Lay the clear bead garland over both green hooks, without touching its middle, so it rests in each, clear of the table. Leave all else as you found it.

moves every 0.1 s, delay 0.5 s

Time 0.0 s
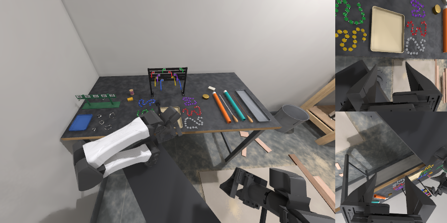C548 R562643271474581553411459520075 L500635349526586544592464517075

hold
L503501501499497499500
L507502502496493498460
L516505505492485495460
L527505509487475491475
L537506513483466487500
L545507516480459485500
L549510516477456484500
L550514515475455485500
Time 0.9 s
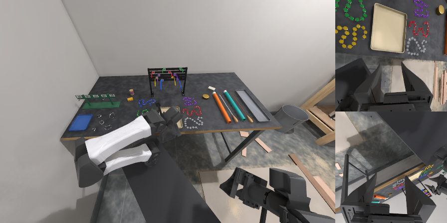C548 R562643271474581553411459520075 L502637349524588542590464525042

L548515515476455485500
L546515515477457485500
L542517514480462487500
L536519513484470490500
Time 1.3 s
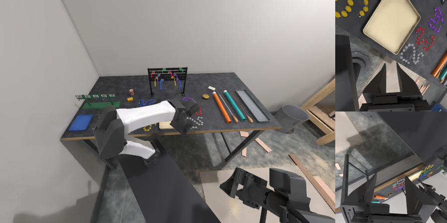C548 R562643271474581553411459520075 L516640353521593530560463572028

L527518509489480493500
L517514507494490496500
L510509505498496498500
hold
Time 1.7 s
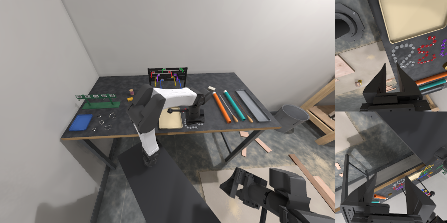C548 R562643271474581553411459520075 L533646358527595513501486599028

hold
hold
L508508505
L512516507
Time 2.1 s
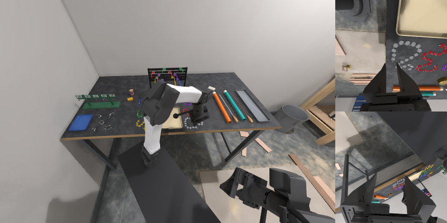C548 R562643271474581553411459520075 L542653361531595507477500597028

L514525509
L514529509
L511528506
L505524501
L502521498
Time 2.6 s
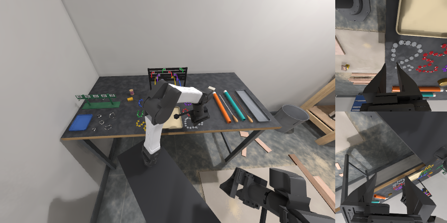C548 R562643271474581553411459520075 L544656362531595507477500597028

L500519497499500501496
L499514497
L499514497499500501496
hold
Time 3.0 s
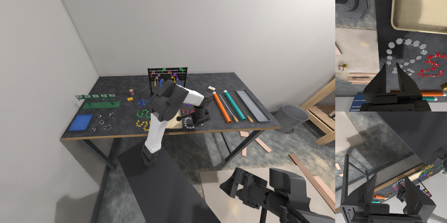C548 R562643271474581553411459520075 L548663365532594509476499597028

L499514497499500501496
hold
L498514497499500501496
hold
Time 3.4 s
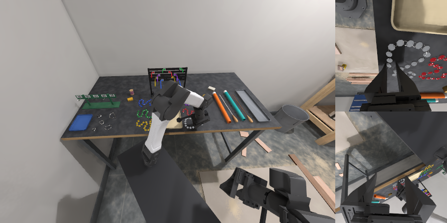C548 R562643271474581553411459520075 L548666365533594509476499597021

L498514497499500501496
hold
L499514496499500502497
hold
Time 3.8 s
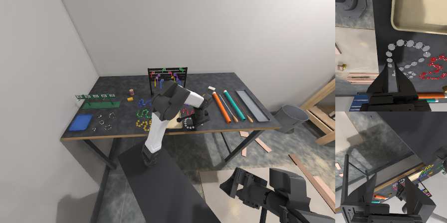C548 R562643271474581553411459520075 L548666365533594509476499597014

L498514497498500501497
L498509497499499501500
L499503498499497501500
L499491500501493499506
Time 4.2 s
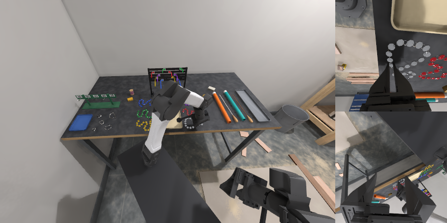C548 R562643271474581553411459520075 L548666365533594509476499597006

L501476502502490498500
L504463507504486496500
L509454512506483494500
L512452516508482492500
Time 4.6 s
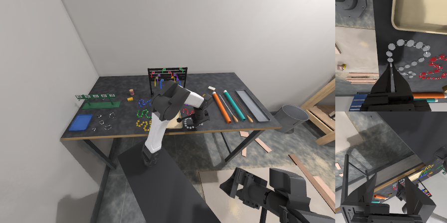C548 R562643271474581553411459520075 L548666365533594509475499597005

L512452517508482492500
L510454516508482493500
L509455515507481494500
L508455514507481494500
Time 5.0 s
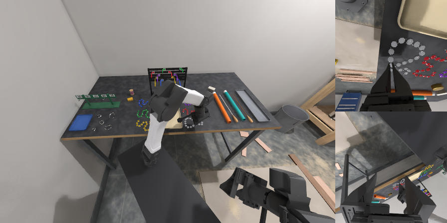C548 R562643271474581553411459520075 L548659366532593515461498592006

L509453514507481493500
L509452513507482493500
L508451513507482493500
L508454514507482494500
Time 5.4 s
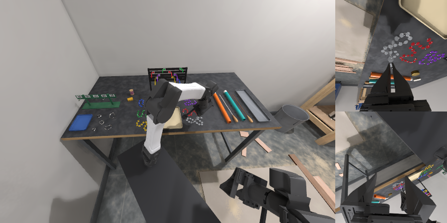C548 R562643271474581553411459520075 L552643372534588532439495579006

L509458515506481495500
L508463515505481495500
L506467514504482496500
L504473511503485497500
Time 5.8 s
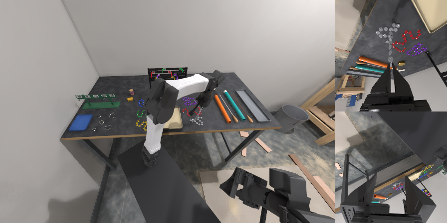C548 R562643271474581553411459520075 L556625379531581550419495558006

L505480508503489498500
L503490503501493500500
L502496501
L501500500500499501500
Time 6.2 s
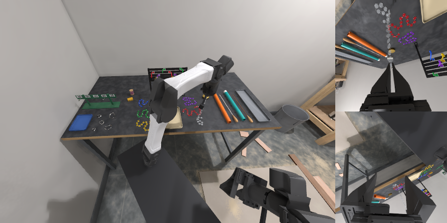C548 R562643271474581553411459520075 L558608385523574563407499535006

hold
hold
hold
hold
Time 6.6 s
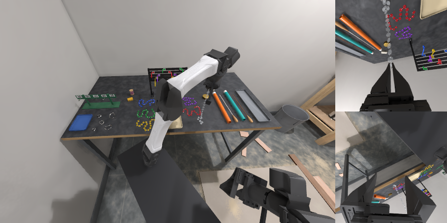C548 R562643271474581553411459520075 L560602387518572567403501526006

hold
hold
hold
hold
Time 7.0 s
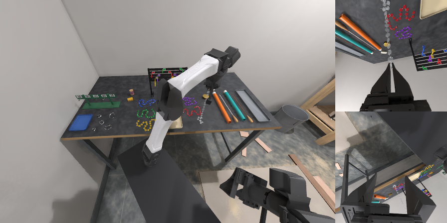C548 R562643271474581553411459520075 L560602387518572567403501525006

hold
hold
hold
hold
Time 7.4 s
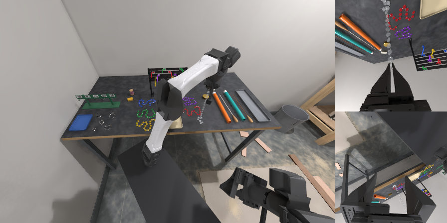C548 R562643271474581553411459520075 L560602387518572567403501525006

L501494500505499499500
L500484499510498498500
L499469498514497497500
L498452498517498495500
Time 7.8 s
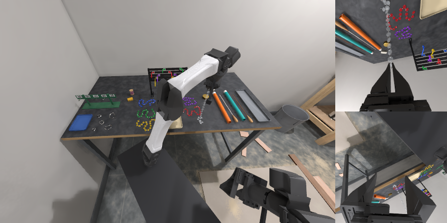C548 R562643271474581553411459520075 L560602387518572567403501525006

L498439499520498494500
L497431499522498493500
L496428499522498492500
L493429499522498492500
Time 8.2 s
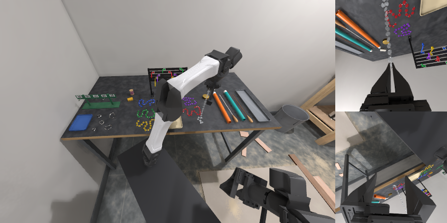C548 R562643271474581553411459520075 L560598387517565574403499523006

L490429502522498493500
L487430504521498493500
L480429508520498493500
L474431511519498494500
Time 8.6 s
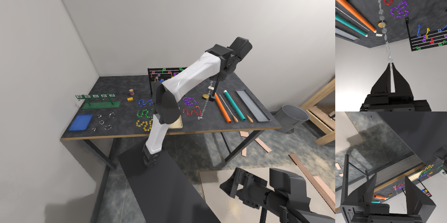C548 R562643271474581553411459520075 L560581387517548586402497521006

L468435514518497494500
L462443518516497494500
L456455522512497495500
L452468525509498496500
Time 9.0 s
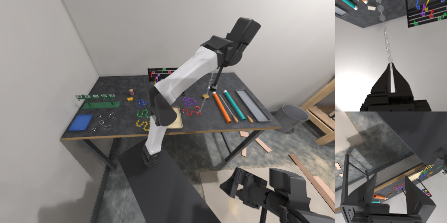C548 R562643271474581553411459520075 L557558389517523596402498518006

L450479527506498497500
L448487529504498498500
L450491530503498498500
L451494532
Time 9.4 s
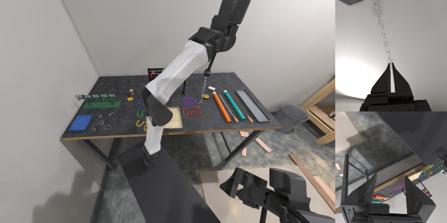C548 R562643271474581553411459520075 L546539396515503599401498515006

L451493532504499498500
L451493531505498498500
L452493531505498499500
L452493532505498499500
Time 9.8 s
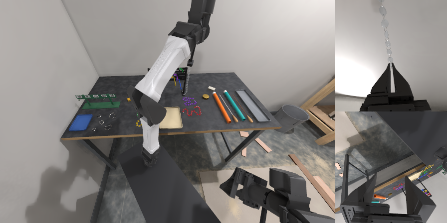C548 R562643271474581553411459520075 L527534409512498599401499512006

L454496535506498499500
L456497536507498499500
L461498532507498499500
L467500529506498499500
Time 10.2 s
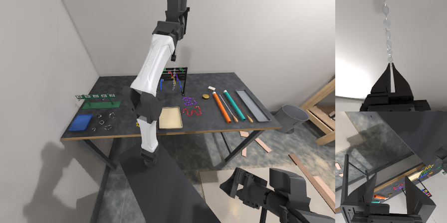C548 R562643271474581553411459520075 L508533422509494599400499509006

L474501527506498499500
L481502526506499499500
L490501522506500499500
L500501518505501499500
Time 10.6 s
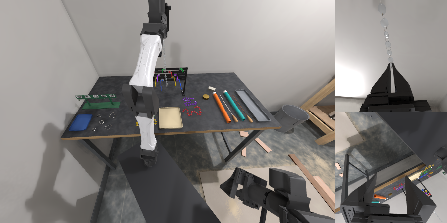C548 R562643271474581553411459520075 L489532435506486599400499506006

L510502514
L518504511502502500500
L531506507500502500500
L540508502498502500500
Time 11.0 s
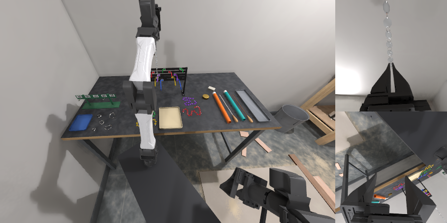C548 R562643271474581553411459520075 L481531443504479598400499504006

L544513496495502500500
L543519492492501501500
L543526491490501501500
L543531493490501501500
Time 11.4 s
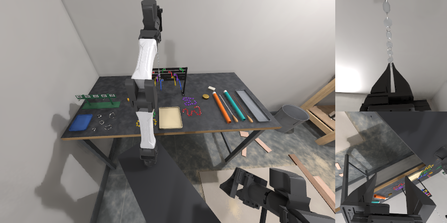C548 R562643271474581553411459520075 L485532446505477597400500505006

L543534500491501501500
L543533507493501501500
L543537514494501501500
L543540518494501501500
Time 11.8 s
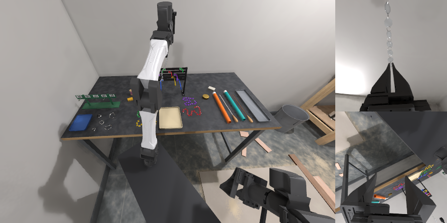C548 R562643271474581553411459520075 L502537444508483598400500508006

L540542518494501500500
L535543516494501500500
L529544512494501500500
L525546509492501500500
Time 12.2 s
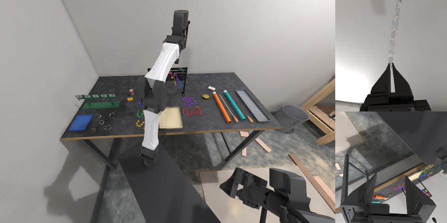C548 R562643271474581553411459520075 L519549444510493599400500510006

L522551506489501500500
L519559504487501501500
L517565503484501502500
L515569500482501503500
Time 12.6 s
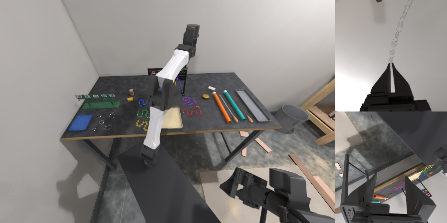C548 R562643271474581553411459520075 L534568451511504599401499511006

L514569497481501504500
L512564493482502504500
L507560489482502503500
L502556488483502502500
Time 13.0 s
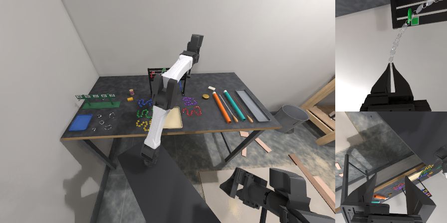C548 R562643271474581553411459520075 L540582452513515598401501513006

L499553489484502502500
L498549491486502502500
L497538495490501502500
hold
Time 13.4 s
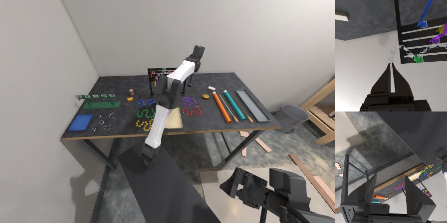C548 R562643271474581553411459520075 L543606451513537592401499514006

L496520499
hold
hold
L498515499496500501500
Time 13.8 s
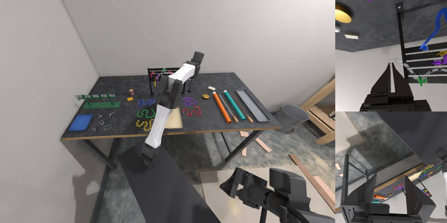C548 R562643271474581553411459520075 L543619447515551585401501516006

L498515499496500501520
hold
hold
L498513500
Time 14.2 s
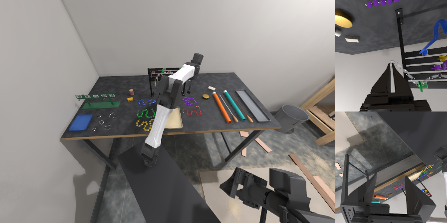C548 R562643271474581553411459520075 L543621447514552584401500516006

L498513499
L500511495
L502509488495500501500
L504503477495499501500
L508494466495499501500
